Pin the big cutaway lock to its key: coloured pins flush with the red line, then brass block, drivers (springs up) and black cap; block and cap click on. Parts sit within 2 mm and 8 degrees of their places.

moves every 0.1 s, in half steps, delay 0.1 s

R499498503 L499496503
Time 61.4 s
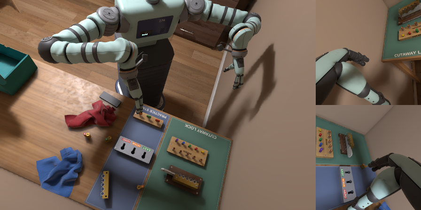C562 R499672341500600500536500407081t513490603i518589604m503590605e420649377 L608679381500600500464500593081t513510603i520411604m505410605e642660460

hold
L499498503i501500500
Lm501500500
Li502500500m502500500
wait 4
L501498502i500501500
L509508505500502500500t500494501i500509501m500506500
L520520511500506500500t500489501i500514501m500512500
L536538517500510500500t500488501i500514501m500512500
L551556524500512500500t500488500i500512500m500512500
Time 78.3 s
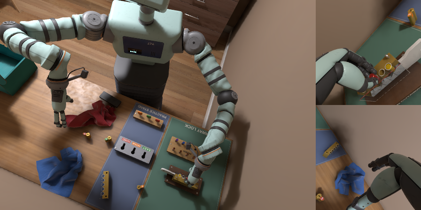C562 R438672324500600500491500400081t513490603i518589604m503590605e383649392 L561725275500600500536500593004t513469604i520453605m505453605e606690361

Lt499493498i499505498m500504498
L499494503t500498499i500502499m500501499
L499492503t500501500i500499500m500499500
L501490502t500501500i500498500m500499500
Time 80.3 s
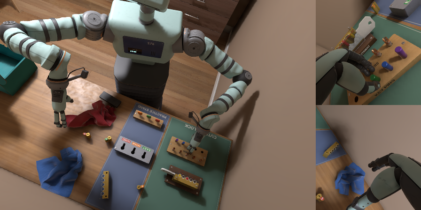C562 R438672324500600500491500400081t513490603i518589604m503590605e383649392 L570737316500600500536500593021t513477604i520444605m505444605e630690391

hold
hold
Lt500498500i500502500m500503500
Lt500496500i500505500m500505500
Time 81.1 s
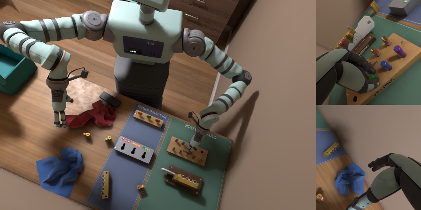C562 R438672324500600500491500400081t513490603i518589604m503590605e383649392 L570737316500600500536500593011t513473605i520450605m505450606e630690391

Lt500494500i500505500m500506500
Lt500498500i500506500m500500499
Lt500494498i500502499m500503498
Lt500490496i499503498m500505497
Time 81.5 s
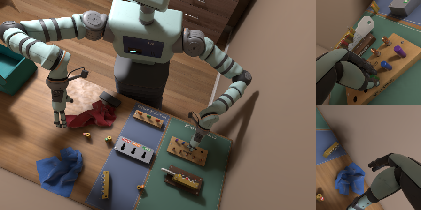C562 R438672324500600500491500400081t513490603i518589604m503590605e383649392 L570737316500600500536500593006t513472606i521454606m505453606e630690391

L501496502t501488495i498503497m500506497
L501482502t500491497
L498462501500502500500
L498436496500510500500
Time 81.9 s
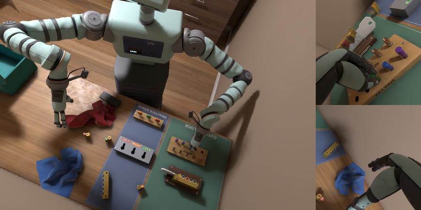C562 R438672324500600500491500400081t513490603i518589604m503590605e383649392 L570735316500600500536500593004t513470604i520453605m505453606e631689391

L500416489500518500500
L500418463500524500500
L499432435500528500500
L499460416500528500500
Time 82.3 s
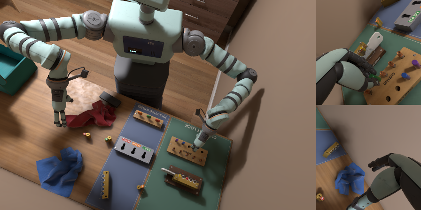C562 R438672325500600500491500400081t513490603i518589604m503590605e383649392 L570717307500600500552500585005t513470604i519453605m505453605e629680383

L501482404500524500500t500490497i499505499
L501492400497522499500t501489496i499506498m500507497
L499498400497522499500t501488496
L498500408497522499500
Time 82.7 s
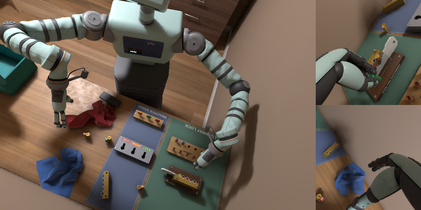C562 R438672324500600500491500400081t513490603i518589604m503590605e383649392 L570715287500600500565500576004t513470604i520453605m506453606e620683371

L498502418497518499500
L499512446499512498500
L500522478
L500514496
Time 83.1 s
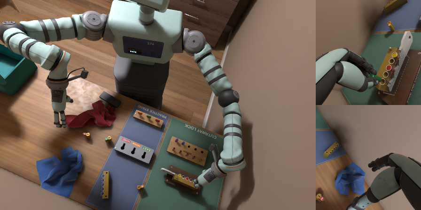C562 R438672324500600500491500400081t513490603i518589604m503590605e383649392 L570718272500600500574500567004t514470604i520453605m506453606e602684357

Lt500491497i499504499
Lt500492498m499506497
hold
L501498502
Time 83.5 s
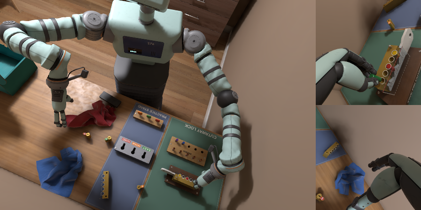C562 R438672325500600500491500400081t513490603i518589604m503590605e383649392 L570719272500600500574500567005t513470605i520453605m505453606e602684357

L501502502
L501506502
L501510502
L501514502
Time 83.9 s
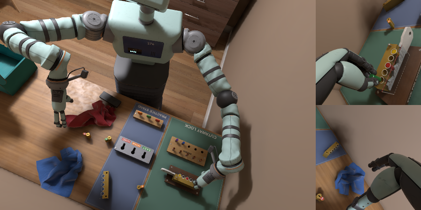C562 R438672324500600500491500400081t513490603i518589604m503590605e383649392 L570721271500600500574500567005t513470605i520453605m505453606e602685357

L499518503
L497520503
L497512503
hold
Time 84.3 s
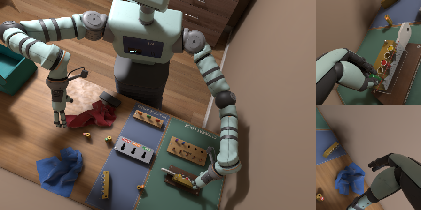C562 R438672324500600500491500400081t513490603i518589604m503590605e383649392 L570725271500600500574500567005t513470605i520453605m505453605e601687357

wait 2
Lt500496499i500502499m500503499
L501494502t500501500i500501500m500501500
L501492502i500499500m500499500
L500490504t500501500i500498500m500498500
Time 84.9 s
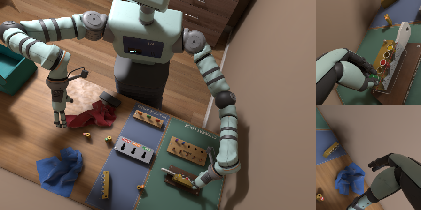C562 R438672324500600500491500400081t513490603i518589604m503590605e383649392 L570725271500600500574500567006t514471605i520453605m505453606e601687357

L500478506t500502500i500497500m500497500
L499470513500498500500t500502500i500497500m500497500
L493478544500488500500t500506500i500492500m500493500
L488492579500478500500t500504500i500494500
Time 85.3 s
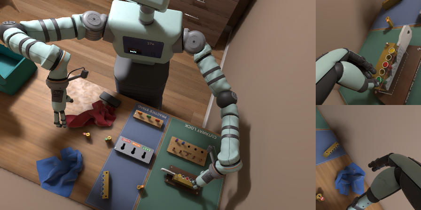C562 R438672324500600500491500400081t513490603i518589604m503590605e383649392 L570721272500600500574500568011t513473605i520450606m505450606e603686358

L486502599500472500500
L482508607501470502500t499501500e566506568
L481512608501470502500
L482512605501472502500
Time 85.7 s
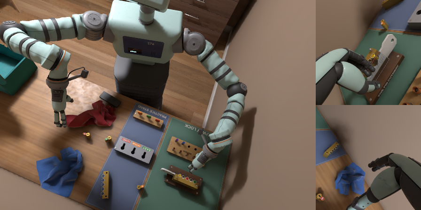C562 R438672325500600500491500400081t513490603i518589604m503590605e383649392 L566722295501600499556500583021t513477605i520444606m505444606e623687376

L481516604501470502500
L482524597503470501500
L488540568503482501500m500500499
L495554535
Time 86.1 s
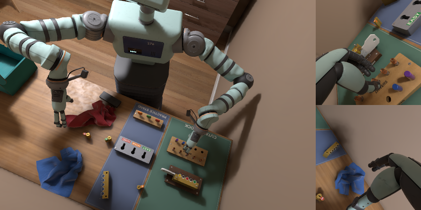C562 R438672325500600500491500400081t513490603i518589604m503590605e383649392 L562727316500600499537501593021t513477605i520444606m505444606e629686386

L499546513500498500500
L500528504
L499512503
hold
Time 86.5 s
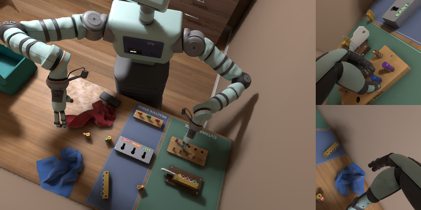C562 R438672324500600500491500400081t513490603i518589604m503590605e383649392 L562736319500600499536501593021t513478605i520444606m505444605e629690387

hold
Lt500495499i500504499m500502500
Lt500493499i500506499m500504500
Li500505500m500504500
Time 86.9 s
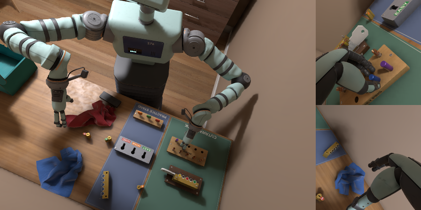C562 R438672325500600500491500400081t513490603i518589604m503590605e383649392 L562736319500600499536501593018t513476605i520446605m505445605e629691388

Lt500496500i500504500m500505500
Lt500497500i500504500m500505500
Lt500497500i500505500m500505500
Lt500501500i500505500m500503500
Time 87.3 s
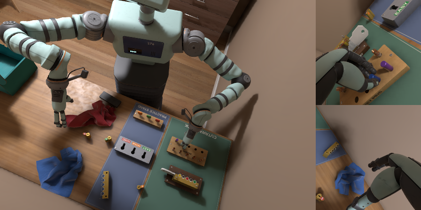C562 R438672324500600500491500400081t513490603i518589604m503590605e383649392 L562736319500600499536501593007t513471604i520452605m505450605e629691387

Li500505500m500499500
Lt500495499i499501500m500502499
Lt501489497i499501499m500504498
L501496502t501489497
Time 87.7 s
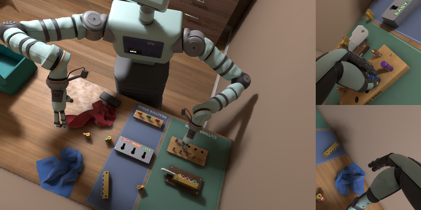C562 R438672324500600500491500400081t513490603i518589604m503590605e383649392 L562736319500600499536501593006t512471605i520454606m505451605e629691387

L501482502t501491497i499503498
L499464503i499504498m499506498
L499438498
L498418490
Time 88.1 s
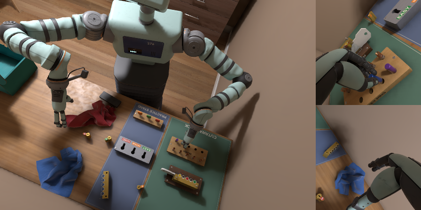C562 R438672324500600500491500400081t513490603i518589604m503590605e383649392 L562731319500600499535501593004t513469604i520454605m505451605e629688387

L496418465
L493432438
L489458418t500490497i499504499m500506497
L489480407t500489497m500507497
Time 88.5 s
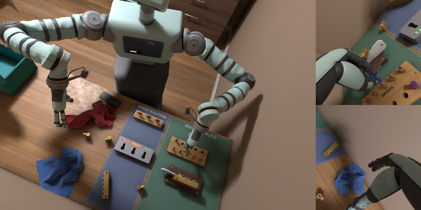C562 R438672325500600500491500400081t513490603i518589604m503590605e383649392 L561715308500600499536501593004t513469604i520454605m505451606e627681380

L489492403500500500500t501488496i499505498e441526438
L490498404
L490500409
L490502420t500489496i499504499m500508496
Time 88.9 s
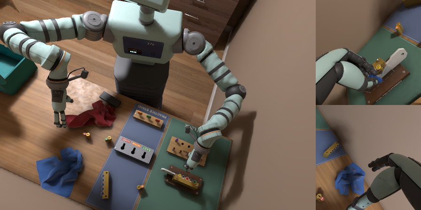C562 R438672324500600500491500400081t513490603i518589604m503590605e383649392 L558714286500600501536499593003t513468604i520455605m505451606e614685366

L493512448
L498520479
L502514495
hold
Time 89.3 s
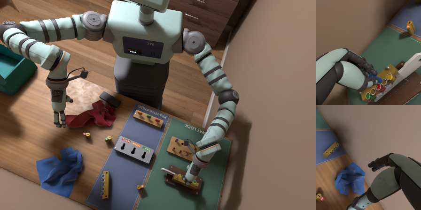C562 R438672324500600500491500400081t513490603i518589604m503590605e383649392 L557717276500600500536500593003t513469604i520455605m505451606e605686359

hold
hold
L497502503
L497508503
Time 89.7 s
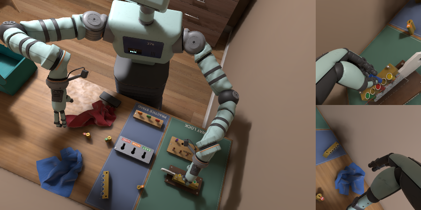C562 R438672325500600500491500400081t513490603i518589604m503590605e383649392 L557718276500600500536500593003t513469604i520455605m505451606e605687359

L499514503
L500518504
L500520506
L500520504
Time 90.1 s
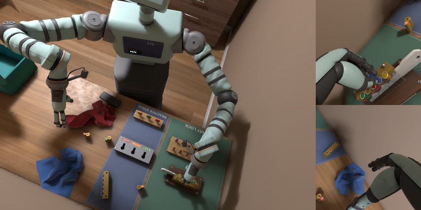C562 R438672324500600500491500400081t513490603i518589604m503590605e383649392 L557722277500600500536500593003t513469604i520455605m505451606e605688360

L502514504
hold
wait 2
L499494503t500495498i499502499m500504498
Lt501500500i500501500m500501500
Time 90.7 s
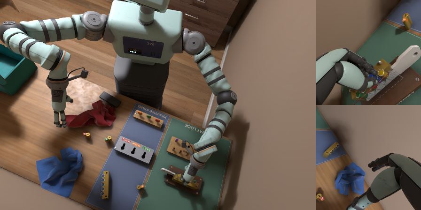C562 R438672324500600500491500400081t513490603i518589604m503590605e383649392 L557725277500600500536500593003t513469604i520455605m505451606e605690361

L499494503t500501500i500499500m500499500
L501490502t500501500i500498500m500498500
L502478504t500502500i500497500m500498500
L498470512t500502500i500497500m500497500
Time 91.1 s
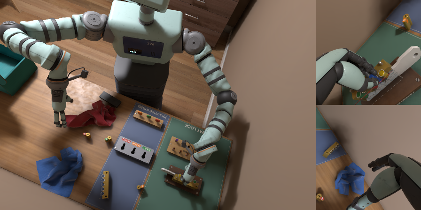C562 R438672324500600500491500400081t513490603i518589604m503590605e383649392 L557724277500600500536500593007t513471605i520454605m506450606e605690360

L496476543t500507500i500491500m500494500
L496490578t500505500m500495499
L495500596t500504500
L494506603
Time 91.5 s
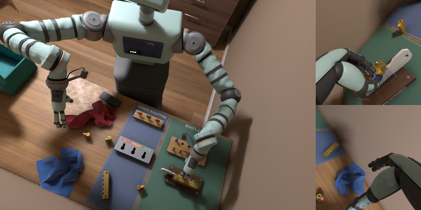C562 R438672324500600500491500400081t513490603i518589604m503590605e383649392 L556720288500600499536501593019t513476605i520446605m506444605e614688367

L492510605
L492512603
L492516599
L493524592
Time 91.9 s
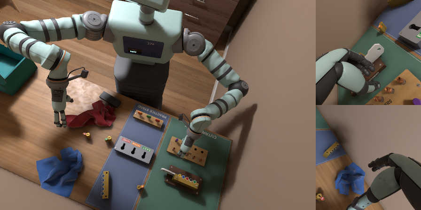C562 R438672325500600500491500400081t513490603i518589604m503590605e383649392 L554723311500600499535501593021t513477605i520444605m506443605e624687378

L494540563
L498552531
L498544512
L500528504
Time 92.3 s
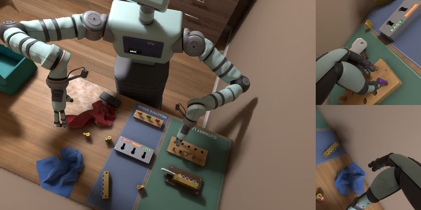C562 R438672325500600500491500400081t513490603i518589604m503590605e383649392 L553731322500600499536501593021t513477605i520444605m506443605e626690382

L501512502
hold
hold
hold
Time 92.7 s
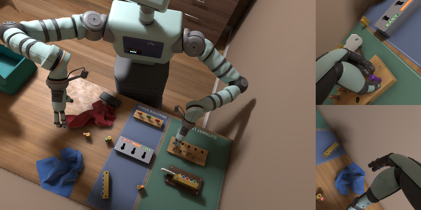C562 R438672324500600500491500400081t513490603i518589604m503590605e383649392 L553735322500600500536500593021t513477605i520444605m506443605e625693383

hold
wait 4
L500498500t500495500i500505500m500505500
hold
Lt500495500i500505500
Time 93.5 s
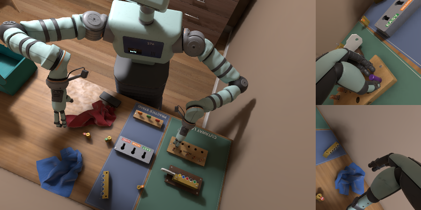C562 R438672325500600500491500400081t513490603i518589604m503590605e383649392 L554735322500600500536500593017t513475605i520446605m506446605e625693383

Lt500495500i500505500m500505500
Lt500495500i500505500m500505500
Lt500495500i500505500m500505500
Lt499500500i499506500m499500500
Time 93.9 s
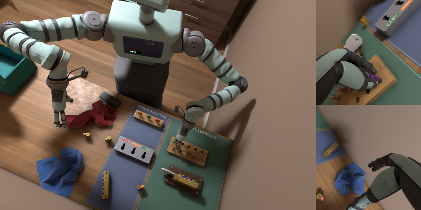C562 R438672324500600500491500400081t513490603i518589604m503590605e383649392 L554735322500600500536500593007t513471605i521452606m506451605e625693383

Lt500496498i499501499m500502499
Lt501491497i499502499m500504498
Lt501489496i499502498
L501488502
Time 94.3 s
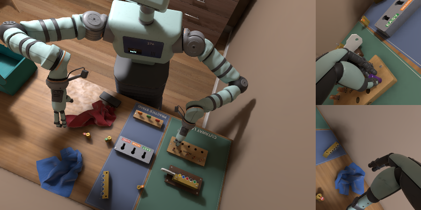C562 R438672324500600500491500400081t513490603i518589604m503590605e383649392 L554735322500600500536500593005t513469604i520453605m506451605e625693383

L501476502m499505498
L501456502t501492498i499504499
L499430498
L504418483
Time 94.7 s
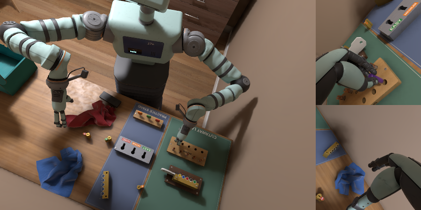C562 R438672324500600500491500400081t513490603i518589604m503590605e383649392 L554726321500600500536500593004t513469604i520453605m505451605e626687381

L510422461
L517442437t500491497i499504498e483484470
L520466420t500490496i499505498m500506497
L523484412t500489496m500507497
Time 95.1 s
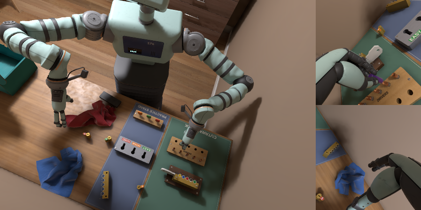C562 R438672325500600500491500400081t513490603i518589604m503590605e383649392 L556714310500600500536500593004t513469604i520453605m505451605e625682377

L525494409t501489496
L524498407
L522498408
L522500413
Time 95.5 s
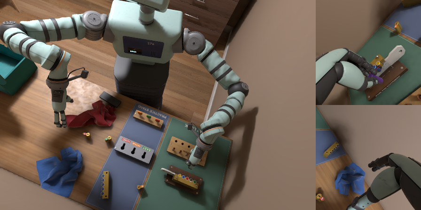C562 R438672324500600500491500400081t513490603i518589604m503590605e383649392 L562713290500600501536499593004t513468604i520453605m505451605e617683369

L520502420
L515508439
L508518468
L504518490
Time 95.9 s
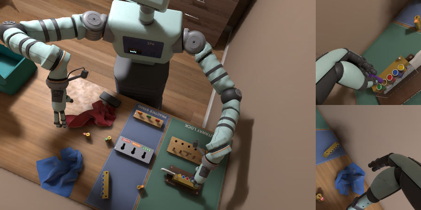C562 R438672324500600500491500400081t513490603i518589604m503590605e383649392 L565715274500600501536499593004t513468604i520453605m505451605e608684360

hold
L502500504
hold
hold
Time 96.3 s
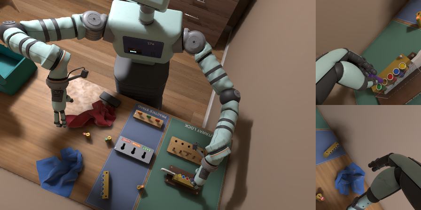C562 R438672325500600500491500400081t513490603i518589604m503590605e383649392 L566717273500600500536500593004t513468604i520453605m505451605e607685360

hold
L499500503
L497504503
L498508505
L500510504
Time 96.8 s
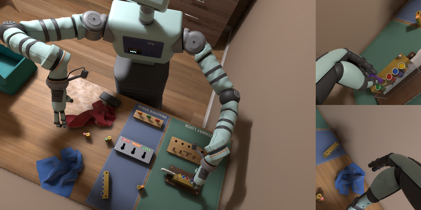C562 R438672324500600500491500400081t513490603i518589604m503590605e383649392 L565718273500600500536500593004t513468604i520453605m505451605e606686360

L501516502
L500520504
L500520504
L500518504
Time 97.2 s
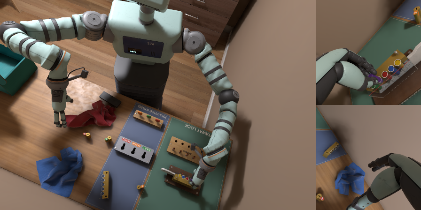C562 R438672324500600500491500400081t513490603i518589604m503590605e383649392 L565723273500600500536500593004t513468604i520453605m505451605e606688361

Lt500489496
hold
L501496502
hold
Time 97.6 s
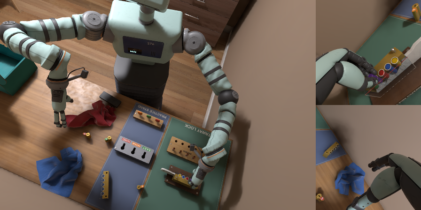C562 R438672324500600500491500400081t513490603i518589604m503590605e383649392 L565725274500600500536500593004t513468604i520453605m505451605e606689361

R502498504 Lt500492498i499504499m500505498
R511496511500496500500 Lt500497499i500501499m500502499
R526496520500488500500 L501494502t500501500i500499500m500499500
R546496532500480500500 Lt500501500i500498500
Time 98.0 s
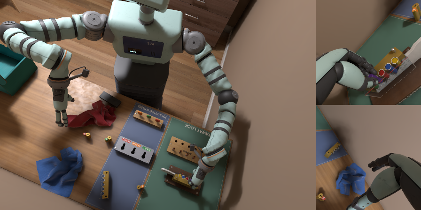C562 R440672326500600500493500400081t513490603i518589604m503590605e383648392 L565725273500600500536500593005t513469605i520453605m505451605e606689361

R563496545500472500500 L500490504t500501500i500498500m500498500
R574496551500468500500 L500478504t500502500i500497500m500498500
R577496554499466498500 L501466502500498500500t500506500i500493500m500494500
R577496554499464498500 L501460502506488500500t500511500i500489500m500489500
